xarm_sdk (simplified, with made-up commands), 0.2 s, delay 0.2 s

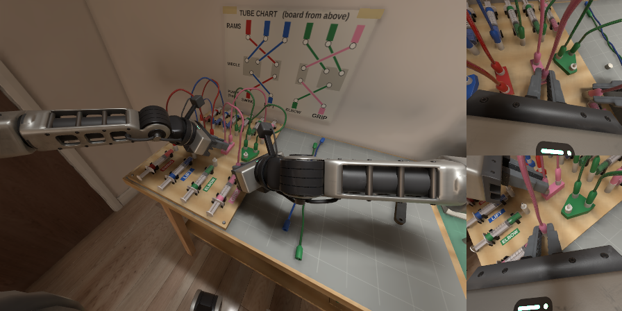R 424 68 46, 55 56 -62, 71 -70 0, 12. L 507 139 51, 56 -55 -61, -71 -71 -2, 12. Base. Head 13 43. Camera 117 18 379, 72 16 -68, 22 -98 0
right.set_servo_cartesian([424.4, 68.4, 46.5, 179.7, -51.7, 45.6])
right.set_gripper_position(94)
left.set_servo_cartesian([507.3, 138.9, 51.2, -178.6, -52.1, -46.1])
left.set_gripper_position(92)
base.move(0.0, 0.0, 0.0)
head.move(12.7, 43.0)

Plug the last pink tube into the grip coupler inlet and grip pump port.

right.set_servo_cartesian([424.7, 68.6, 45.9, 180.9, -49.3, 44.6])
right.set_gripper_position(209)
left.set_servo_cartesian([507.6, 138.8, 50.6, -179.7, -49.6, -45.2])
left.set_gripper_position(179)
base.move(0.0, -0.1, 0.0)
